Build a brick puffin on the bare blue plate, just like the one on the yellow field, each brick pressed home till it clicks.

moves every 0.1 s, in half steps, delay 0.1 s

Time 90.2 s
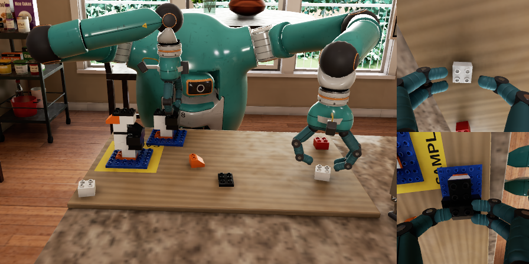C522 R480587503503600502512498599026t500476629i512520630m488519630e406543498 L565599449500600500405500532043t500531630i512471631m488471631e600534515

Rt500509497
R497516499t500510496i500492497m500491497
Rt500511496i500492497
Ri500491497
Rt500508497i500493498m500493498 L499502498
R499510498t500503499i500497499m500497499 L501512497500498500500
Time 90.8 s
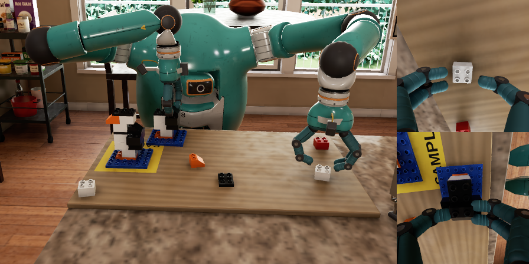C522 R480588503504600502511498599026t500476628i512519629m488520629e405544498 L565599449500600500405500532043t500531630i512471631m488471631e600534515

R499506498t500499500i500501500m500501500 L501524497t500495500i500504500m500505500
R499504498499500503500t500498500i500502500m500502500 L501526497500498500500t500491500i500508500m500508500
R500502500t500497500i500503500m500503500 L500520500t500495499i500504499m500503499
R500498500t500496501i500503500m500503500 L500510500t500499500i500503500m500503500
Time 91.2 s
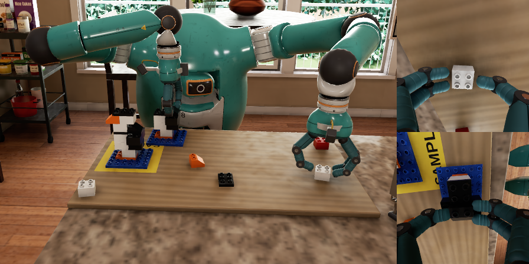C522 R480588503503600502511498599029t500475628i512521629m488521629e406544498 L566603448500600500405500531035t500527630i512474631m488475631e600536515

R500496500m500503500 L500504500t500499500i500505500m500505500
R500486500t500499501i500503501m500503501 L500502500t500498500
R500476500i500503501m500503501 Lt500501500i500502500m500502500
R502470499 Lt500495497i500504498m500504498
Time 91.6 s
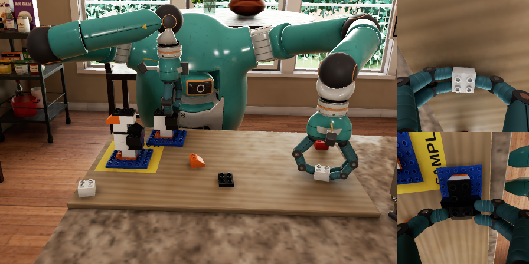C522 R480587503502600502511498599036t500471629i512524629m488524629e406543498 L566604448500600500405500530029t500525630i512479631m488479631e600537514

R500472500i500502501 Lt500488494i500508495m500509495
R500482500 Lt500485492i500511494m500511494
Lt500488494i500510495
Lt500487494i500511496m500511495
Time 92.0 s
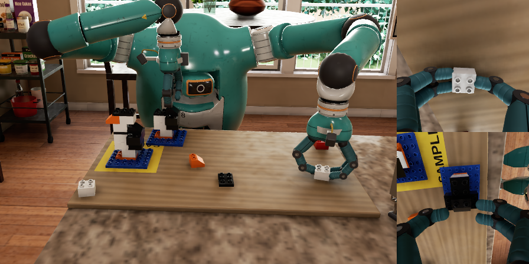C522 R480581503502600502511498599038t500471629i512526630m488526630e407540498 L566604448500600500405500530026t500523628i512480630m488480630e600537514

Lm500511496
R499498498t500498501i500503500m500503501 L498498501i500510496
R498490489500504500500 L491486505500502500500t500488495i500510496m500510496
R495482473500508500500t500498500e496486505 L478474511500506500500m500510496
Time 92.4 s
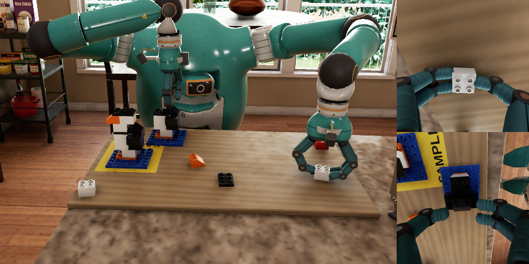C522 R480581502502600502511498599039t500471629i512527631m488527630e407540498 L565604448500600500405500531026t500523629i512480630m488480630e600537514

R487488440500520500500e488486507 L453468526500514500500t500489495i500509496
R479498408500532500500e483482510 L424468541500522500500i500509497m500509497
R474506387500542500500e488488507 L407472552500532500500t500490496
R472506381498550501500e501492502 L401468553500538500500
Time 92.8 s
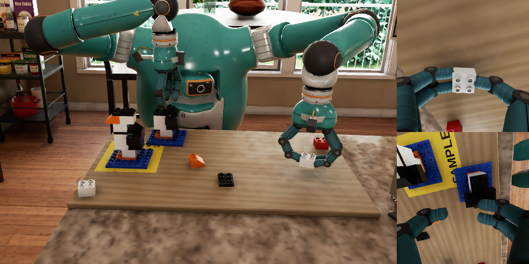C522 R477579490502600502526498597043t500469629i512529631m488529631e405537499 L556598454500600500408500540026t500523629i512480630m488480630e600533515

R463512382499558503500 L398470555502542499500i500508497
R454510385498562501500 L398470555502544499500
R441512391497562502500 L399472557501548502500
R432512396498562504500 L396470556501550502500e454476481
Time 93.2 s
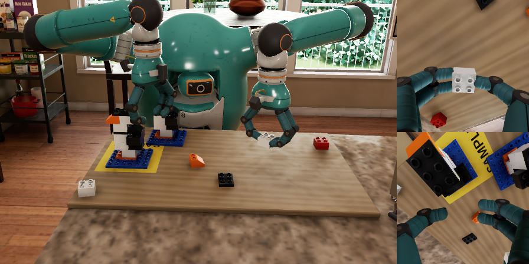C522 R468580462502600501567498575043t500469629i512529631m488529631e405538499 L531591468501600500428501569026t500523629i512480630m488480631e591528511

R423512404499560503500 L398470555500550500500
R417514410498558501500 L398470555500550500500t500491496m500508496
R417530417498554501500 L399472557503550501500
R427540425498546501500 L399470554501548502500
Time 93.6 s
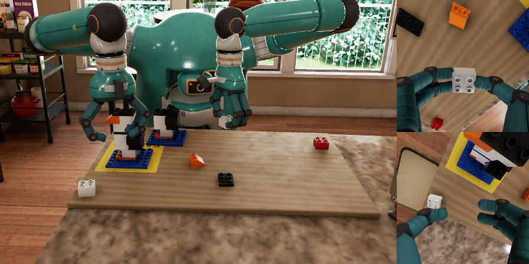C522 R453583444501600501590499544043t500469629i512529631m488529631e405539499 L512585479501600499454501589026t500523629i512480630m488480630e581524507

R447556448499534503500 L398470555501546502500m500508497e418478484
R471564471498522501500e499528494 L398472555500542500500
R489556490498510501500e493520500 L399476554500538500500
R496534498 L406482553500534500500
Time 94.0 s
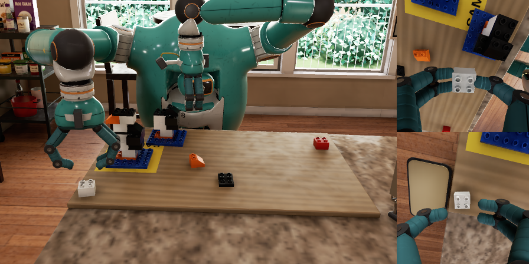C522 R440596432500600501598500517043t500469629i512529631m488529631e406545497 L487578493501600499491501600026t500523629i512480630m488480631e559519504

R503520501 L424506544501526502500
L445524529501518502500
L471532513
L491530505
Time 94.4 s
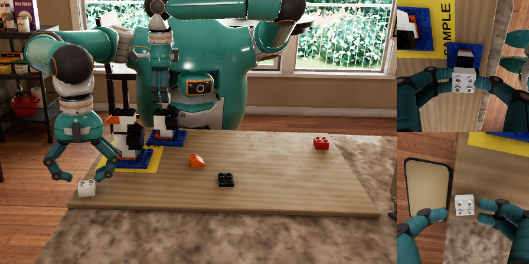C522 R440599432500600500599500517043t500469629i512529631m488529631e406546497 L473579501501600499508500600026t500523629i512480630m488480631e548520503

L501518502
hold
L499500498500502500500
hold
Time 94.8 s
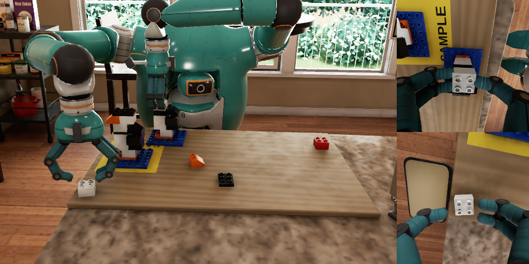C522 R441599432500600500598500517043t500469629i512529631m488529631e406546497 L472583502501600499508500600026t500523629i512480630m488480631e547522502

L500500500
hold
L502502499498500501500
L501504497
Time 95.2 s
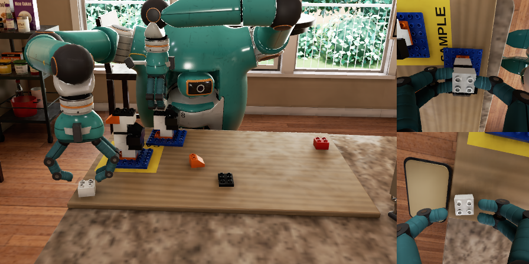C522 R441599432500600500598500517043t500469629i512529631m488529631e406546497 L472583502501600499509500600026t500523629i512480630m488480631e547522502

L501504497
L502504499
L500504500
L500506500
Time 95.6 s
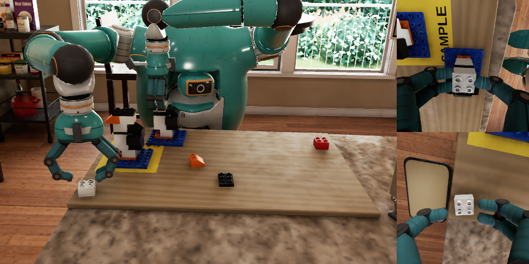C522 R441599432500600500598500517043t500469629i512529631m488529631e406546497 L472584501500600499509501600026t500523629i512480630m488480631e547522502

L500510500499500503500
L500514500
L502518499501500502500
L502520499501500502500
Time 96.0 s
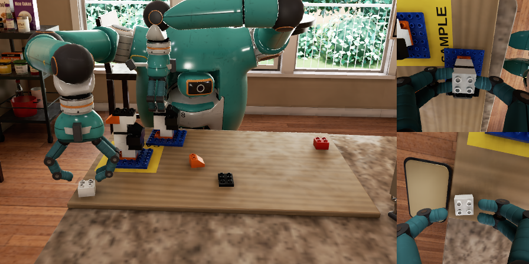C522 R441599432500600500598500517043t500469629i512529631m488529631e406546497 L472585501499600498509502600026t500523628i512480630m488480630e548523502

L503516501t500490497i500508497m500509497
Lt500489497i500509497m500509497
hold
R499500498
Lt500491498i500507498m500507498
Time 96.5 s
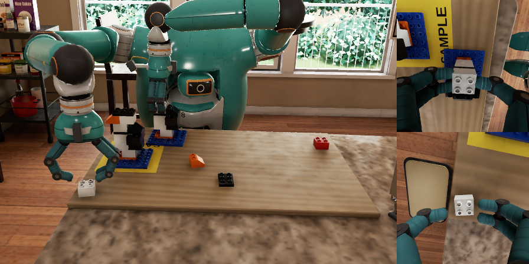C522 R441599432500600500598500517043t500469629i512529631m488529631e406546497 L472586501498600498509502600026t500523628i512480630m488480629e549524501

L500512500t500497499i500503499m500503499
L500506500501500497500t500501500i500499500m500499500
L500504500t500502500i500498500m500498500
L500502500501500497500t500503500i500497500m500497500
L500498500t500504500i500496500m500497500
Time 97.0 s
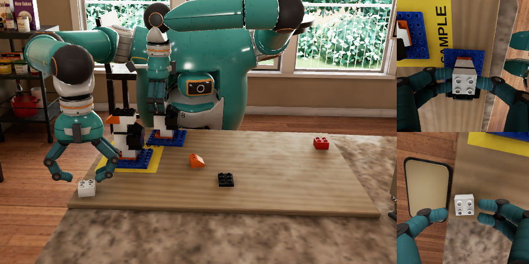C522 R440599432500600500598500517043t500469629i512529631m488529631e406546497 L472586501499600499509501600030t500526628i512478630m488478630e548524501

L500494500i500497500m500497500
L500480500t500503501i500494501m500494501
L502466496t500502501
L515454479500496500500
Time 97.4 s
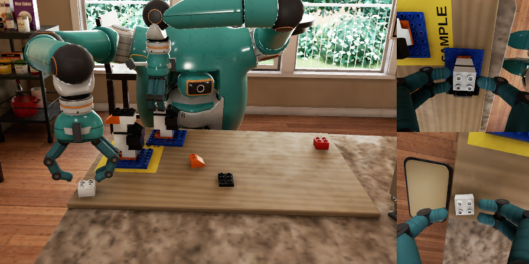C522 R441599432500600500598500517043t500469629i512529631m488529631e406546497 L472583501499600499509501600039t500529628i512473630m488474630e548523502

L529454455500492500500t500501501e524480509
L545482431500488500500m500499500e532496502
L556514415500484500500e538518493
L559536408502482499500e539528491
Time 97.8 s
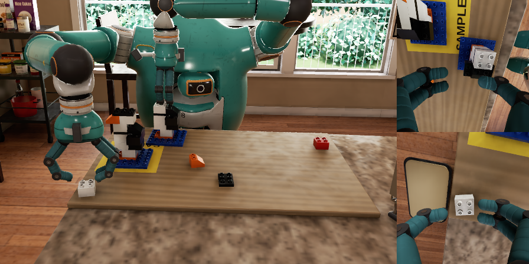C522 R440599432500600500598500517043t500469629i512529631m488529631e406546497 L479577490500600499502501600043t500531629i512471631m488471630e553520503

L557546409502482499500
L552550417500482500500
L549558426500484500500
L537558445499488498500
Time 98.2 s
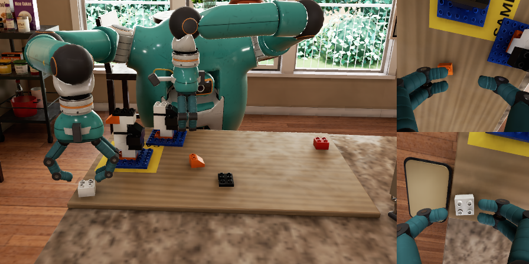C522 R440599432500600500598500517043t500469629i512529631m488529631e406546497 L491587471500600500488500599043t500531630i512471631m488471630e560527501

L524556462499492498500
L510544482498494501500
L503532493
L500516500
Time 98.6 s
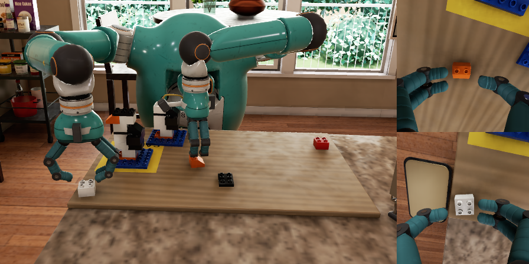C522 R440599432500600500598500517043t500469629i512529631m488529631e406546497 L496598463500600500483500598043t500531630i512471631m488471630e562534499

hold
hold
L502514499500498500500
L503528498t500495500i500504500m500504500
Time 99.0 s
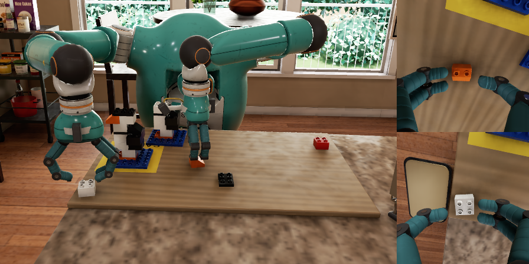C522 R440599432500600500598500517043t500469629i512529631m488529631e406546497 L495599463500600499483500598043t500531630i512471631m488471630e562535499

L503530501t500488500i500511500m500511500
L500522500t500495499i500503499m500503499
L500514500t500500499i500502500m500502500
L500508500t500502499i500502499m500502499
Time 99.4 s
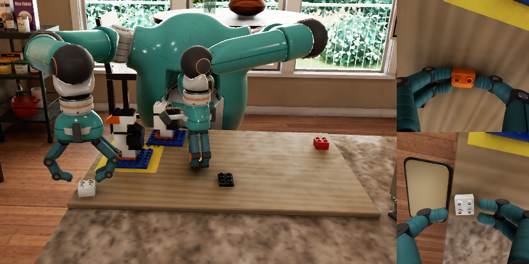C522 R441599432500600500598500517043t500469629i512530631m488529631e406546497 L496604463500600500482500598030t500524629i512477630m488477630e563538498

Lt500494497i500508497m500508497
Lt500487494i500513495m500513495
Lt500486493i500512495m500512495
Lt500486494i500512496m500512496
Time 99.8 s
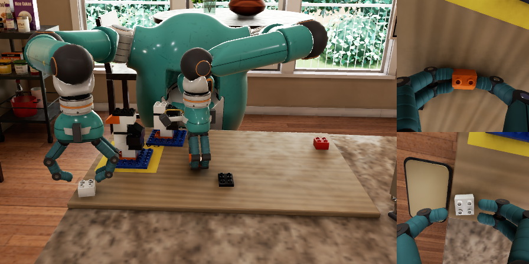C522 R441599432500600500598500517043t500469629i512529631m488529631e406546497 L496605463500600500482500598026t500523628i512480629m488480629e563539498

L500496500
L500480500
L498460501500494500500t500487494m500511496
L494446509502468499500t500488494i500510496m500510496
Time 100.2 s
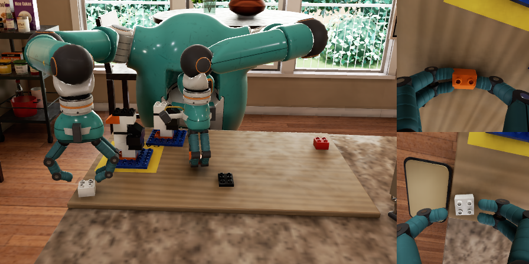C522 R441599432500600500598500517043t500469629i512529631m488529631e406546497 L496602463500600500481500598026t500523629i512480630m488480630e563538498

L487440517502438499500t500489495i500509496m500509496e489458509
L481446526500424500500t500490495e490456511
L478458532500422500500m500508497e487460510
L478470532502424499500i500508497e487466510
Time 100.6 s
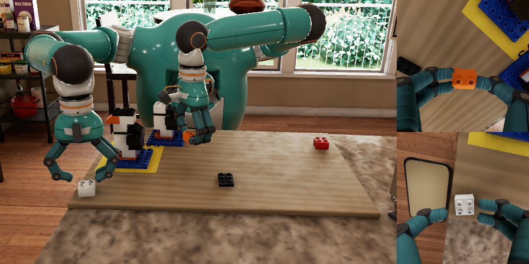C522 R440599432500600500598500517043t500469629i512529631m488529631e406546497 L493591468500600500441500580026t500523629i512480630m488480630e561530500

L478474532502424499500t500491496e486468508
L476478533502422499500e488472512
L475480532500420500500e486470511
L476482533500422500500e484468512
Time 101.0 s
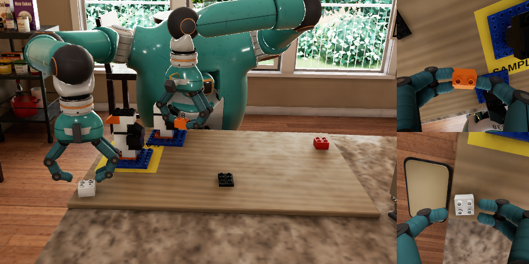C522 R441599432500600500598500517043t500469629i512530631m488529631e406546497 L488585475499600500406499535026t500523629i512480630m488480630e559523502

L475480532500422500500
L478486532502422499500
L478486532500422500500
L476484533500422500500
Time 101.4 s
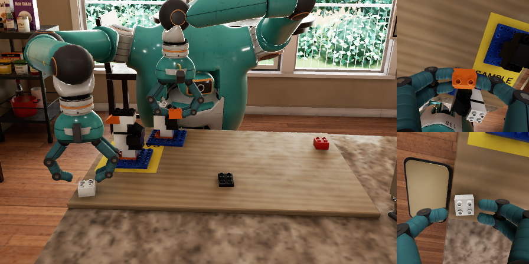C522 R441599432500600500598500517043t500469629i512530631m488529631e406546497 L483582482499600500402499478026t500523629i512480630m488480630e555516505

L476484533500422500500
L474484534500422500500e474462523
L473484537499422498500
L470484539501422497500
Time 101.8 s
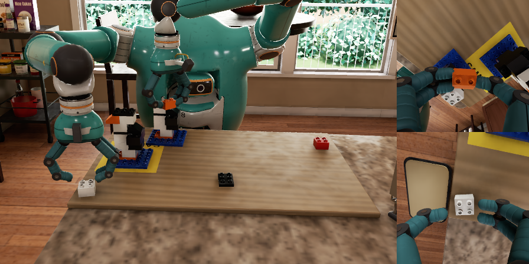C522 R441599432500600500598500517043t500469629i512529631m488529631e406546497 L478578489499600498431498428026t500523629i512480630m488480630e551509509

L469484542500422500500
L467490546500426500500
L467500546499434498500
L478512530500458500500
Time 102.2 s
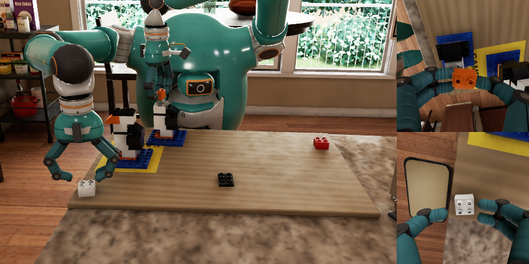C522 R441599432500600500598500517043t500469629i512529631m488529631e406546497 L470576500501600498485498401026t500523629i512480630m488480630e541500516

L492522510500482500500
L500518500
hold
L500500500
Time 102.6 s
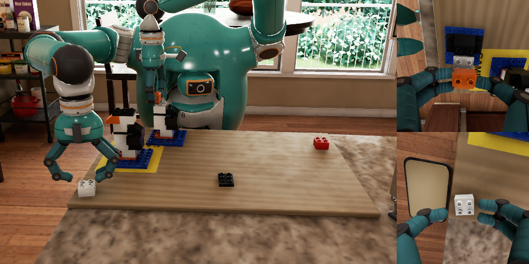C522 R441599432500600500598500517043t500469629i512529631m488529631e406546497 L469579501501600498493498400026t500523629i512480630m488480630e540500517

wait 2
L500502500
L498506501
L499506503
L501504502
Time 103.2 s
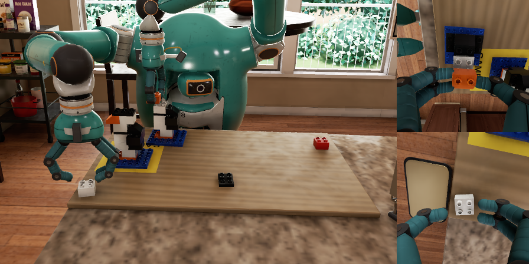C522 R441599432500600500598500517043t500469629i512529631m488529631e406546497 L469580502501600498492498400026t500523629i512480630m488480630e540500516

L502504499
L502506499
L500508500500500504500e505498501
L500508500502500508500
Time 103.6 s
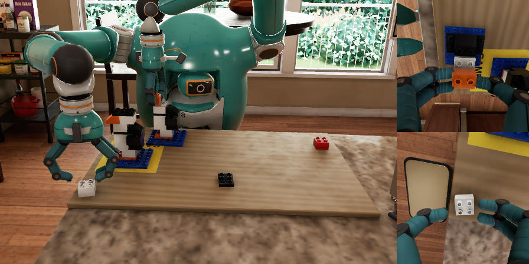C522 R440599432500600500598500517043t500469629i512529631m488529631e406546497 L469580502501600498492498400026t500523629i512480630m488480630e540500516

L503510501501500509500
L504510500501500509500
L504510500
L502512499
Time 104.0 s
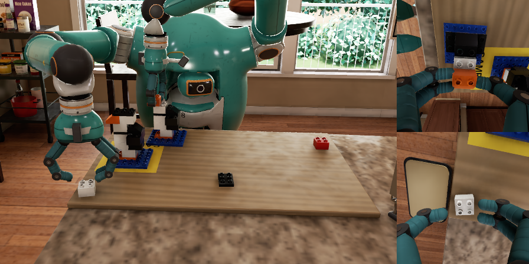C522 R440599432500600500598500517043t500469629i512529631m488529631e406546497 L469581502494600498492498400026t500524628i512481630m488480630e543500516

hold
hold
R502514499 L502508499501500497500t500492497i500506498m500507497
R503526498500498500500t500506500i500496500m500496500 L500504500501500495500t500497499i500502499m500502499
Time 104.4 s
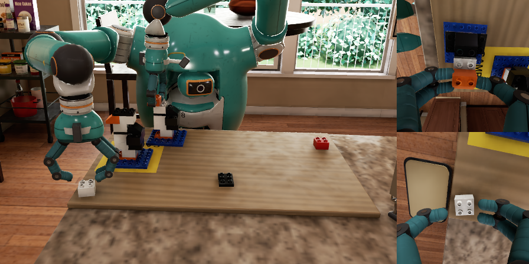C522 R441600432500600500598500517043t500469629i512529631m488529631e406547497 L469582502494600498492498400026t500524628i512481629m488480630e543501516

R503528498t500507500i500489500m500489500 L500502500500500493500t500501500i500499500m500499500
R502520499i500489500m500493500 L500500500t500502500i500498500m500498500
R500512500i500495500m500495500 Lt500503500i500497500m500497500
R500506500t500497500i500500499m500499500 L500498500499500498500t500504500i500497500m500496500
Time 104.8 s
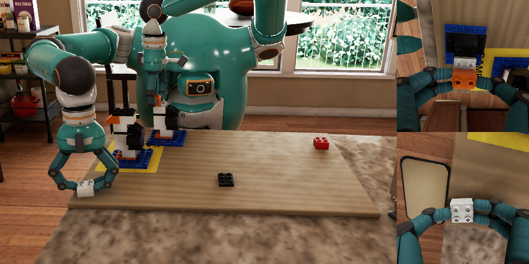C522 R441604432500600500598500518029t500475629i512521631m488522631e406549497 L469581502497600499492498400030t500526628i512478630m488478630e541500516

Rt500503498i500496498m500495498 L500488500m500497500
Rt500510495i500491496m500491496 L499478498t500501500i500497500m500497500
Rt500515493i500488495m500488494 L500470500t500500501i500497501
Rt500513494i500490496m500490495 L500470500
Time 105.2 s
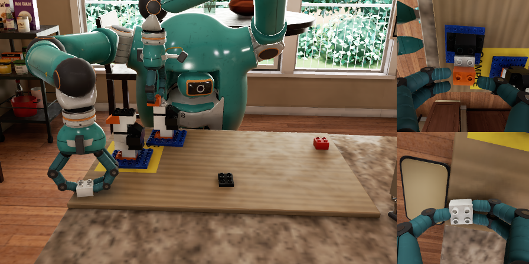C522 R441605432500600500598500518027t500476628i512519630m488519630e406549497 L469578502498600498492498400037t500529628i512475630m488474630e541500517

Rt500514494i500488496m500488495 L500480500
Rt500513494i500489496
Rt500512495i500490496m500489496
Rt500511495i500491496m500490496
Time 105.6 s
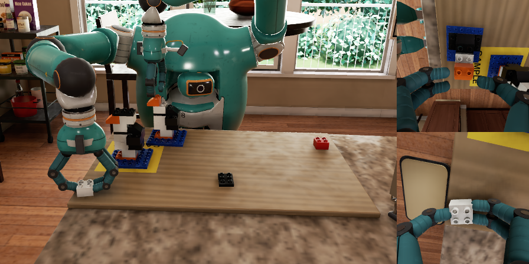C522 R441605432500600500598500518026t500476629i512519630m488519630e406549497 L469575502498600498492498400038t500529629i512474631m488474630e542498518

Rt500510496i500492497m500491497 L499498498t500501500i500498500m500498500
Rm500492497 L505486492500504500500
Rt500509496 L515478482500512500500
Ri500493497 L536494452500526500500
